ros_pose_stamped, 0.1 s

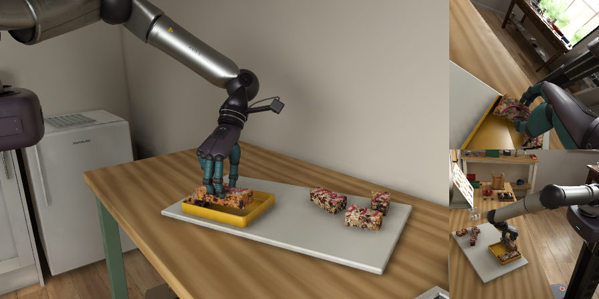R 479 -98 83, 0 0 -100, -92 -38 0, 35, tips 15 21 125, 23 71 125, 6 71 125, -10 43 56, -22 42 51. Camera 72 -752 386, 51 82 -27, 84 -55 -6
pose: {position: {x: 0.4792, y: -0.0981, z: 0.0831}, orientation: {x: -0.831, y: 0.556, z: -0.001, w: 0.001}}
gripper: {position: 0.0350}
thumb: {thumb_x: 0.0146, thumb_y: 0.0212, thumb_z: 0.1247}
index: {index_x: 0.0232, index_y: 0.0712, index_z: 0.1250}
middle: {middle_x: 0.0062, middle_y: 0.0712, middle_z: 0.1251}
ring: {ring_x: -0.0101, ring_y: 0.0432, ring_z: 0.0558}
little: {little_x: -0.0221, little_y: 0.0417, little_z: 0.0507}

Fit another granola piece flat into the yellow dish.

pose: {position: {x: 0.4800, y: -0.0984, z: 0.0826}, orientation: {x: -0.834, y: 0.552, z: -0.001, w: 0.000}}
gripper: {position: 0.0202}
thumb: {thumb_x: 0.0150, thumb_y: 0.0298, thumb_z: 0.1228}
index: {index_x: 0.0232, index_y: 0.0676, index_z: 0.1243}
middle: {middle_x: 0.0057, middle_y: 0.0668, middle_z: 0.1235}
ring: {ring_x: -0.0104, ring_y: 0.0426, ring_z: 0.0561}
little: {little_x: -0.0218, little_y: 0.0417, little_z: 0.0506}
